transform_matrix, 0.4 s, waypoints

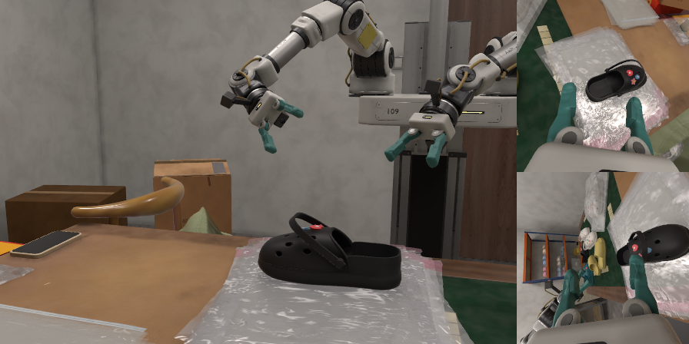R 630 -303 283, 68 60 -43, 2 -59 -81, 72. L 642 -64 243, 63 -44 -64, -57 -82 0, 72. Camera 1569 -73 376, -94 -28 -18, -29 96 0
right matrix: 0.737 0.020 0.676 0.630 -0.536 -0.592 0.602 -0.303 0.412 -0.806 -0.426 0.283; gripper: 0.072
left matrix: 0.525 -0.574 0.629 0.642 -0.372 -0.819 -0.437 -0.064 0.766 -0.004 -0.643 0.243; gripper: 0.072

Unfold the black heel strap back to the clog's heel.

right matrix: 0.737 0.020 0.675 0.630 -0.536 -0.592 0.603 -0.303 0.412 -0.806 -0.425 0.181
left matrix: 0.525 -0.574 0.629 0.642 -0.372 -0.819 -0.437 -0.064 0.766 -0.004 -0.643 0.141
